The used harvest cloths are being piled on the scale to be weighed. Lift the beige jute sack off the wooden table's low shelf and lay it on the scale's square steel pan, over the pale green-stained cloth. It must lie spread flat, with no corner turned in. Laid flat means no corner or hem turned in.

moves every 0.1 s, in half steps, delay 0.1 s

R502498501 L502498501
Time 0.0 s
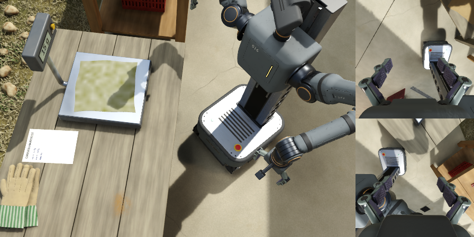C565 R518744492500600500438500578106e556727552 L595787330500600500438500578106e667708361

R500500500
R495510496501500498500
R487526487501500496500
R476548476502498494500
R467572464503498490500
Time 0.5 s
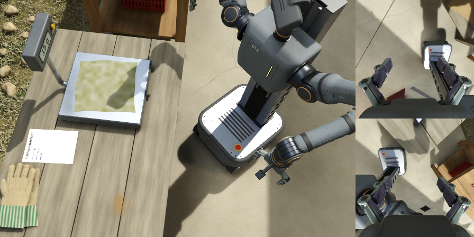C565 R516747491501600500438501578106e554727552 L596787330500600500438500578106e667708362

R463596453503498487500
R466618443501498483500
R476638433499498482500
R489656426496498479500
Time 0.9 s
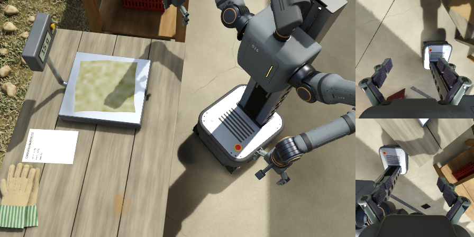C565 R510763483510600502437505577106e541734550 L595787330500600500438500578106e667708362

R508666421494500478500
R529670416491502475500e426644468
R550666415488504473500e449650468
R569658417484508472500e469660466
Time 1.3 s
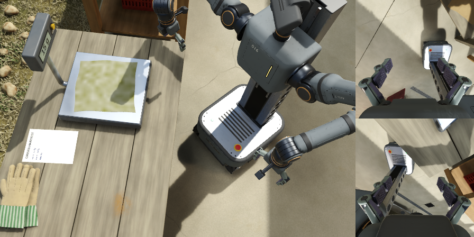C565 R511790470523597499438516577106e525754545 L595787330500600500438500578106e667708362

R582642420481512473500e493660469
R592622424482516474500
R595600432482518474500
R589578440483518477500
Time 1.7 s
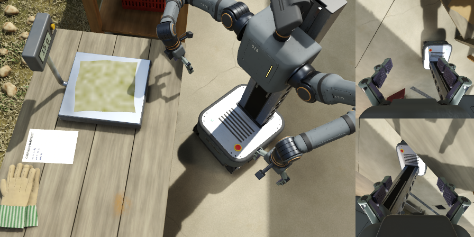C565 R524814457538592488447532579106e521780540 L595787330500600500438500578106e667709362

R578558452486518479500
R565540462488516483500
R548526471491512485500
R529514482495508491500
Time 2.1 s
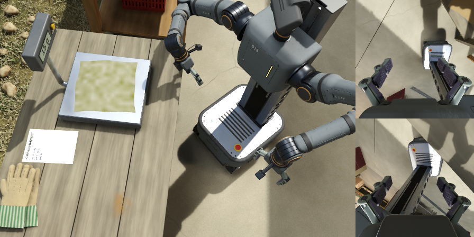C565 R536824449547585477460544580106e527798537 L595787330500600500438500578106e667708362

R515506491
hold
hold
hold
hold
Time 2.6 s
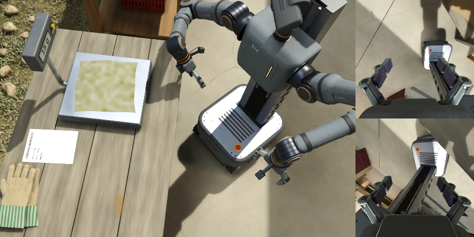C565 R539826447549583475463547580106e531803536 L595787330500600500438500578106e667708362

hold
R502496504
hold
hold
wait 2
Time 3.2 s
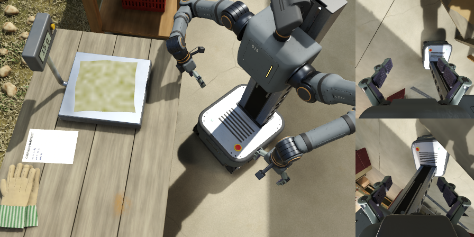C565 R539825447549583475463547580106e530801537 L595787330500600500438500578106e667708362

R506510505502502501460
R514526505504504501460
R529550505508508499460
R543572503511512496460
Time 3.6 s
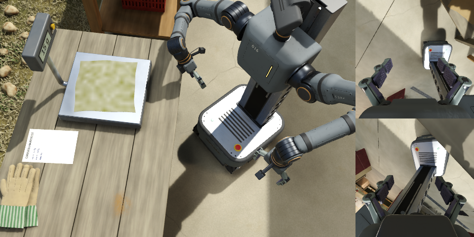C565 R540828447549584475464545582094e531801538 L595787330500600500438500578106e667708362

R557590501512518491467
R566598500513524490500
R560602504515528494500
R551600509517532501500
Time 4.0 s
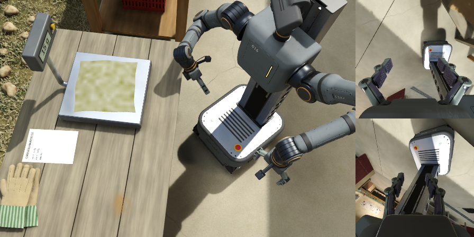C565 R549843447551583475475542587055e549820532 L595787330500600500438500578106e667708362

R533596520520532510500
R518592529523530516500
R502586540526528522500
R492580547528526526500
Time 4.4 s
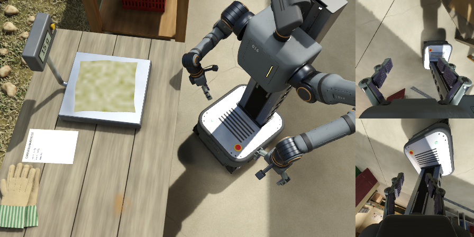C565 R554859450543587476490531595055e574828528 L596787330500600500438500578106e667708362

R480570553528524532500
R471560554529522535500
R462550552527520536500
R458542548526518538500
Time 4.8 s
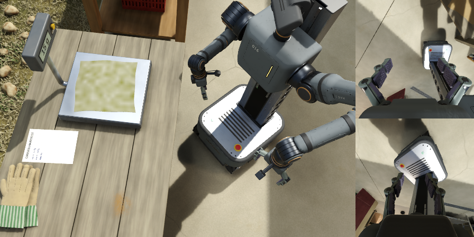C565 R551871458525596486500515599055e590827526 L596787330500600500438500578106e667708362

R462534546523516536500
R469526544521516532500
R479518537517512523500
R486512527512508517500
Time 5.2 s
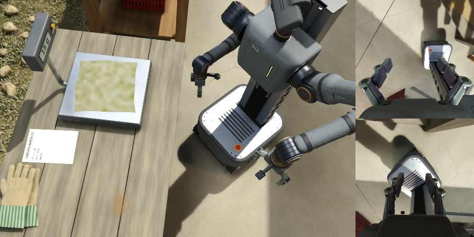C565 R546877465506600497508502600055e602825521 L596787330500600500438500578106e667708362

R491506515508504509500
hold
hold
hold
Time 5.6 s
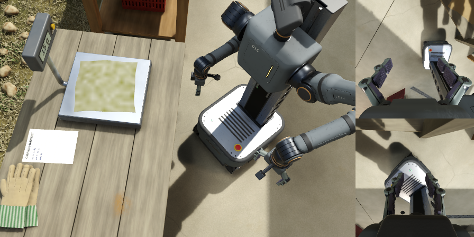C565 R545878468501600502511498599055e606824518 L596787330500600500438500578106e667708362

R500498503
hold
hold
hold
R500502500 L500500503
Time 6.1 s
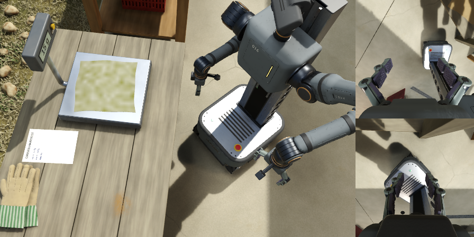C565 R545878468501600502511498599055e606824518 L596787330500600500438500578106e667708362

R500510500e506510495 L500508503e500512500
R500522500e506524495 L502522501e500524500
R502536501e504540498 L502536501e500540500
R500550503e503548500 L502550501e501552498
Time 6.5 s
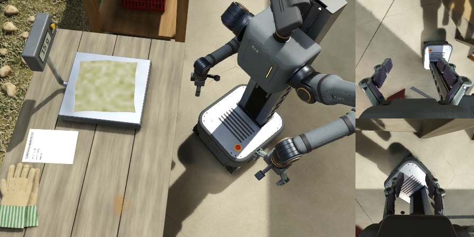C565 R544880468501600502511498599055e607826518 L596790330500600500438500578106e667710361

R500562503e502552501 L500562503e502558494
R500562503e502552501 L500560503e501558496
R500560503e503552500 L500560503e501558496
R500552500e503552500 L500552503e500554500
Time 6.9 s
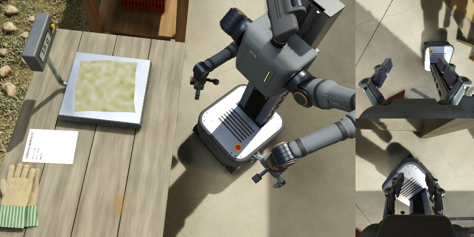C565 R545890468501600502511497599055e607834518 L596800330500600500438500578106e667719361

R500552500e501552498 L500552503e500554500
R500550500e501552498 L500548503e502552501
R499552502e502552501 L500550503e500552500
R499550502e502552501 L500548503e502552501
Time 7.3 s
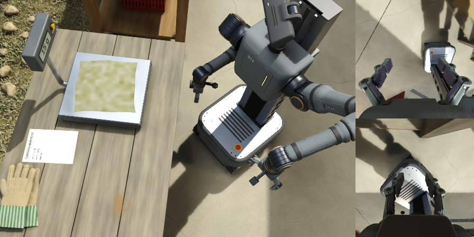C565 R545899468501600502511498599055e607843518 L595809330500600500438500578106e667727360

R500550503e502552501 L502550501e500552500
R502548501e503552500 L502546501e500552503
R502552501e503552500 L502550501e500554500
R500552500e503552500 L500550503e502554501
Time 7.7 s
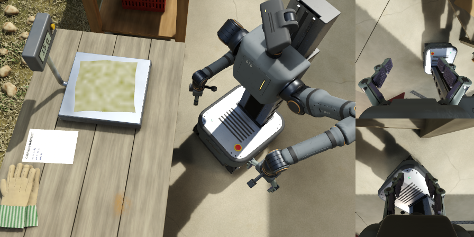C565 R545908468501600502511498599055e607851518 L596817330500600500438500578106e667736360

R499550502e500552500 L500550503e500552500
R499548502e500552500 L500548503e499550502
R499550502e502552501 L500548503e500552500
R502550501e503552500 L500548503e500552500
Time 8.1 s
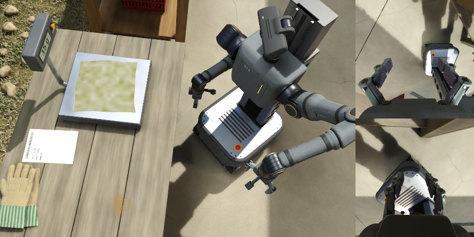C565 R544916468501600502511498599055e607860518 L596826330500600500438500578106e667745360

R502546501e503552500 L502544501e500550503
R502534501e503548500 L502534501e499544507
R499520502e500534500 Le499528507
hold
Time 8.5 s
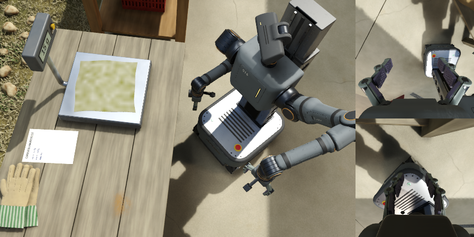C565 R545923468501600502511498599055e607868518 L596833330500600500438500578106e667753361

hold
hold
R489506494499498502500
R473510486499496504500
R444520472499494507500
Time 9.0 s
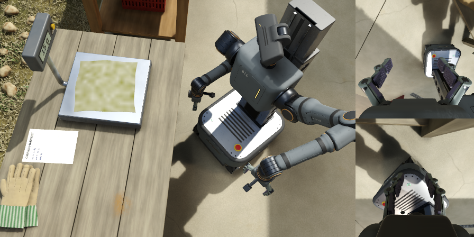C565 R544924468501600502511498599055e606871518 L596833330500600500438500578106e667754362

R421528459500492510500
R401536449499490512500
R392538444497490513500
R386538442497488513500
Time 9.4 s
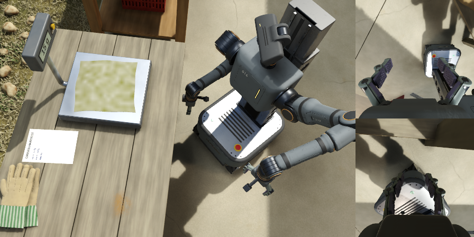C565 R533929462496600502507498600055e597877513 L596833330500600500438500578106e667754361

R383536442496488515500
R383536442498488516500
R383536442498488516500
R386538442498488516500
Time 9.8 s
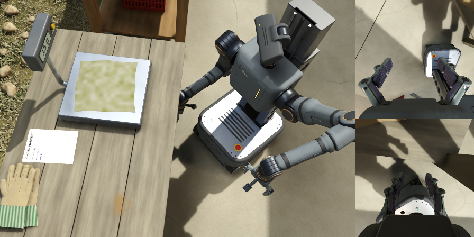C565 R514935452489599501500499600055e582882504 L596833330500600500438500578106e667754361

R386538442496488515500
R390540443497490513500
R395540446497492510500
R404538451498492509500
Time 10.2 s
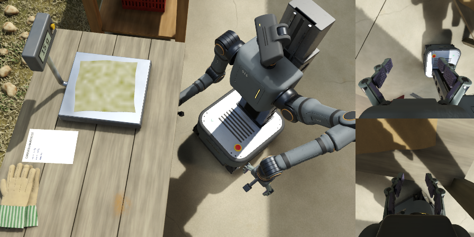C565 R495942443482598499494500600055e569884494 L596833330500600500438500578106e667755361

R411538454498494509500
R416538455498494509500
R419538458498496509500
R427536461498496506500
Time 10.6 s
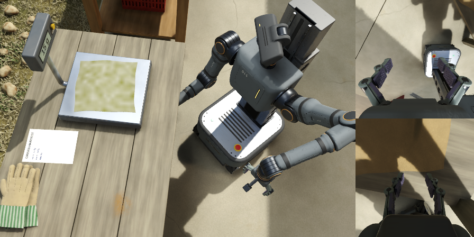C565 R479949435478597498490499599055e556882485 L596833330500600500438500578106e668755361

R436532465498496506500
R451522475
R468514483
R485506491498498503500
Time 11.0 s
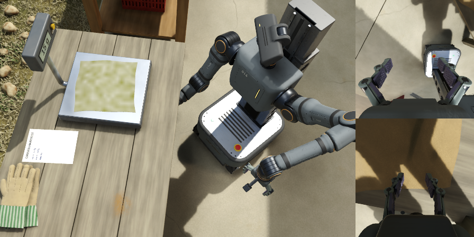C565 R468954429475597497488500599055e546877476 L596833330500600500438500578106e668755361

hold
hold
hold
hold
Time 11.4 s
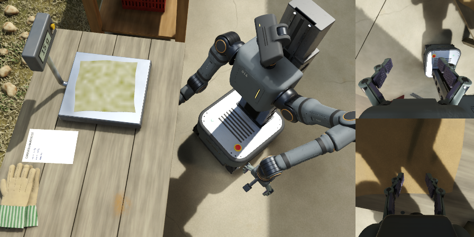C565 R466955428474596496487500599055e544876475 L596833330500600500438500578106e668755361

hold
R500500500
hold
hold
R500498500
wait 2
R500500500
R500506500
R500510500
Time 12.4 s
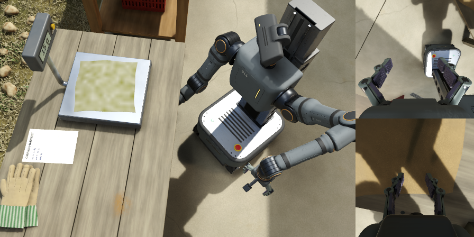C565 R466955428474596496487500599055e544876475 L596833330500600500438500578106e667755361

R502512501
R500512500
R500512500
R500514500
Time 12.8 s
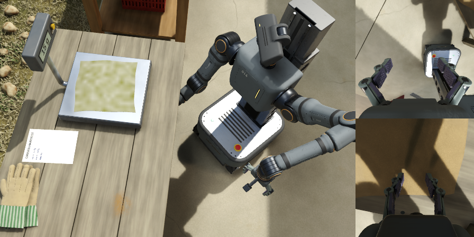C565 R466958428474596496487500599055e543876474 L596833330500600500438500578106e668755361

R500514503
R500514503
R502512501
R502512501
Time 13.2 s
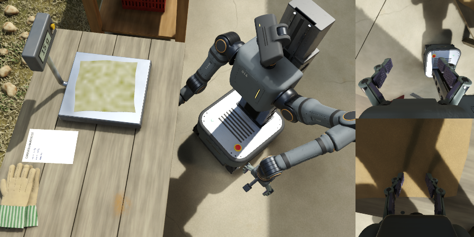C565 R466960428474596496487500599055e543875473 L596833330500600500438500578106e668755361

R502498501
hold
hold
hold
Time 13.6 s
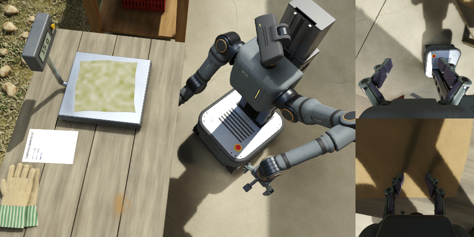C565 R466960428474596496487500599055e542875473 L596833330500600500438500578106e667755361

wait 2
R500500500
R501502498500502500500
R511502486500508500500
R520502470500518500500
R534502450500530500500
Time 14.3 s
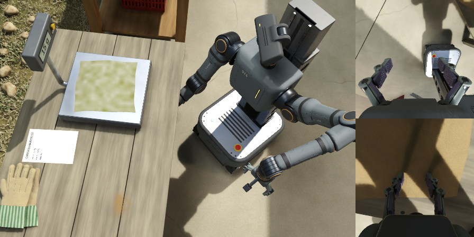C565 R466960428474596497488500599055e542875473 L596833330500600500438500578106e667755361

R545502436500538500500
R552502426500544500500
R553502425500546500500
R550502425500546500500
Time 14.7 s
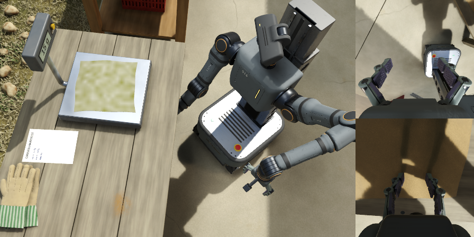C565 R472960418473596502507500600055e544873465 L596833330500600500438500578106e667755361

R549502430500542500500
R543502437498536499500
R536498450498528499500
R523478470498518499500
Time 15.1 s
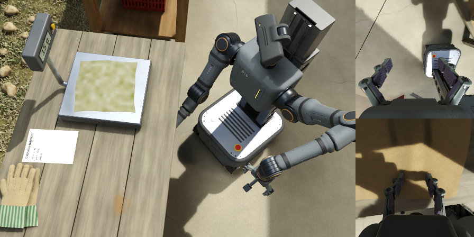C565 R479960406474596508531500595055e543867453 L596833330500600500438500578106e667755361

R514458485
R505458496
R503472500500502500500
hold
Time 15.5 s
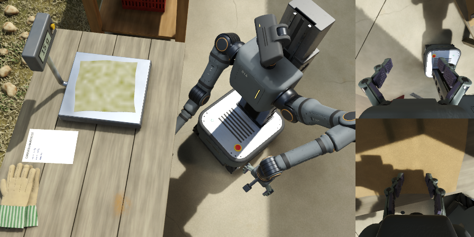C565 R482956402476596510538500593055e546867451 L596833330500600500438500578106e668755361

hold
hold
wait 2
R497496510498500499500
R494494524498500496500
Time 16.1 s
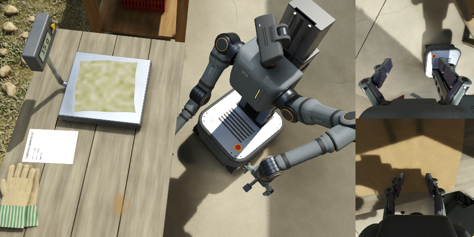C565 R482955402476596510539500592055e546867451 L596833330500600500438500578106e668755361

R487492546499498492500
R483490565499496489500
R477492578497496488500
R477494586496496489500
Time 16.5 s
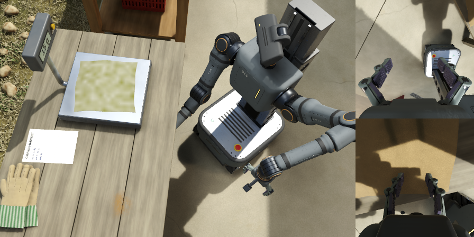C565 R480954408479597510538499593055e547870456 L596833330500600500438500578106e668755361

R477500586494496488500
R478504584494494488500
R478508577495494491500
R480510568496496492500
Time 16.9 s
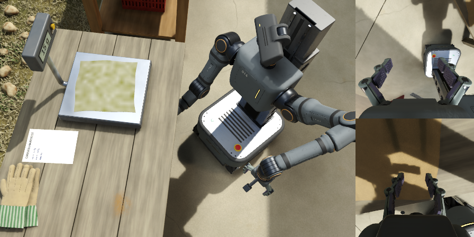C565 R477954422485599506535500594055e546875467 L596833330500600500438500578106e668755361

R485508552496496495500
R490504535498498496500
R495502519
hold
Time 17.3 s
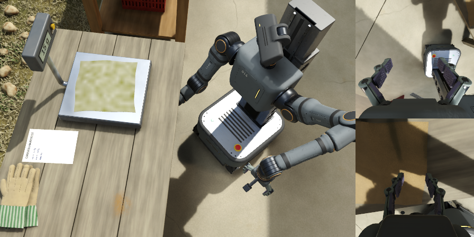C565 R474955431489599503533500594055e544876475 L596833330500600500438500578106e668755361

hold
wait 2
R502500501
R504502505
R504506508
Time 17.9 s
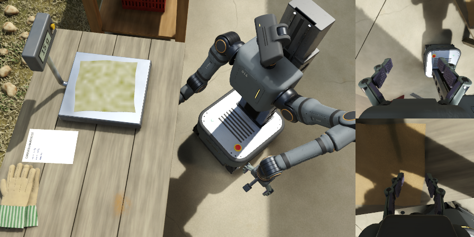C565 R474956432489599504533500594055e544876475 L596833330500600500438500578106e667755361

R505508509
R505510509
R505512506
R504512505
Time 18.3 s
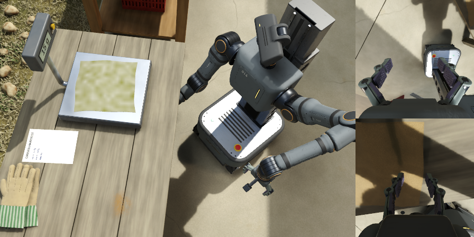C565 R474957433490599504533500594055e544877476 L596833330500600500438500578106e668755361

R500512503
R500512500
R500514500
R500514500
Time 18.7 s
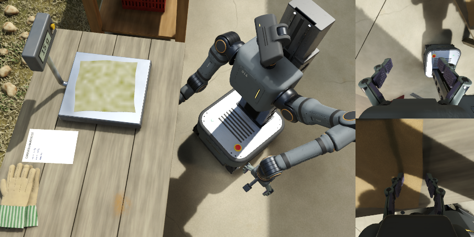C565 R475960434490599504533500594055e544876476 L596833330500600500438500578106e668755361

R502514501
R500498500
hold
hold
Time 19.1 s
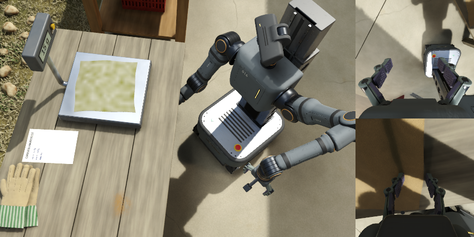C565 R474961434489599503533501594055e543876475 L596833330500600500438500578106e667755361

R502498501
hold
hold
hold
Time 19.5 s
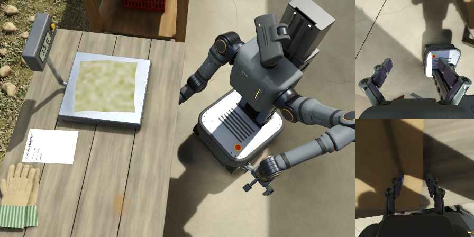C565 R475961434489599504533500594055e543876475 L596833330500600500438500578106e667755361

R502500501
R502502501498500499486
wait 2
R500504503
hold
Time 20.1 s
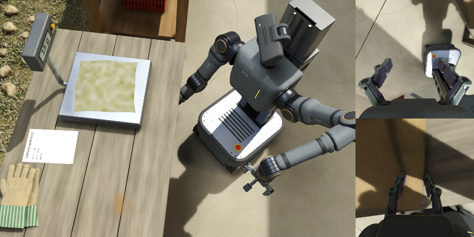C565 R475961434490599502533501594045e543876476 L596833330500600500438500578106e667755361

hold
R502506504503500500490
R502506504503500500490
R504506505503500500490
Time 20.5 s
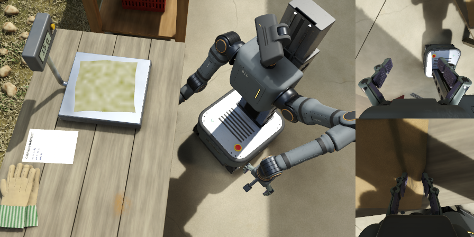C565 R474960433489599502533502594033e543876476 L596833330500600500438500578106e667755361

hold
hold
hold
R504506505503500500490
R504506505503500500490
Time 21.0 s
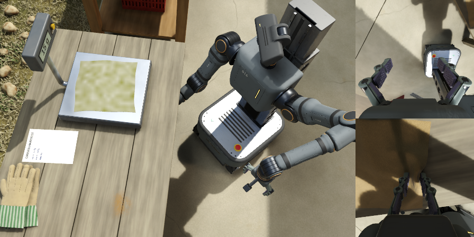C565 R474960433489599502533501594027e543876476 L596833330500600500438500578106e667755361

R504506505503500500490
hold
R502506504501500498500
hold
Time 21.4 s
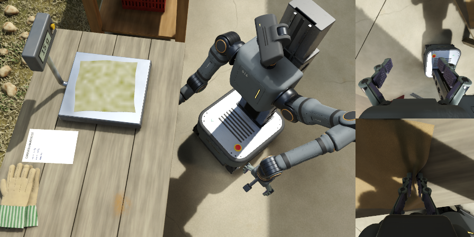C565 R474961434489599503533501594012e544876475 L596833330500600500438500578106e667755361

R502506504501500498494
R502506504501500498494
hold
hold
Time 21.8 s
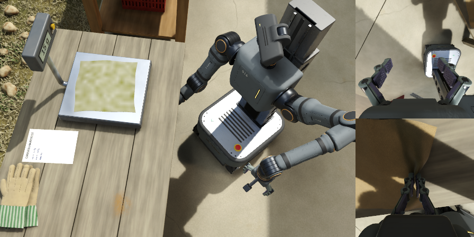C565 R474961434490599503533501594004e543876475 L596833330500600500438500578106e667755361

hold
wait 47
R511498506503502500500
R521488509506504499500
R539468518508510499500
